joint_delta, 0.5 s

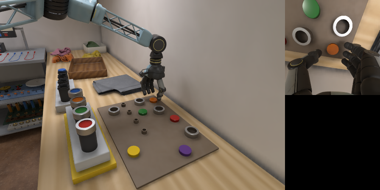R joints 12 76 -57 70 -116 -65 66, 698 -534 862, 0 0 -100, 75 66 0, 67, tips 0 -46 176, 30 44 178, 0 44 178, -30 44 178. Torso joints 582. Camera -123 -554 1279, 88 9 -46, 11 -99 2

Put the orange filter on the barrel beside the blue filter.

R508515517491501518503474t500515500i500487500m500486500r500486500 T501
